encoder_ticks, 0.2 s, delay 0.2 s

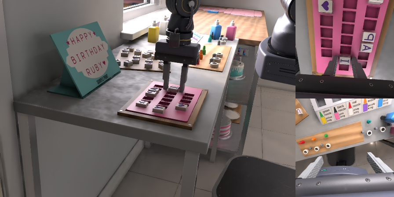R joints -27 13 4 105 -19 73 38, 365 -95 269, 0 0 -100, 0 -100 0, 110. L joints 24 29 -29 108 1 31 52, 318 488 25, 0 0 -100, 98 18 0, 34. Torso joints 492. Camera 16 1236 322, 42 -82 -39, -88 -48 6
1743,2199,2096,3245,1833,2881,2484,110,2320,2381,1716,3274,2057,2399,2636,34,492

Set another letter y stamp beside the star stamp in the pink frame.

1743,2199,2096,3245,1833,2881,2484,110,2311,2366,1709,3275,2051,2413,2640,40,492
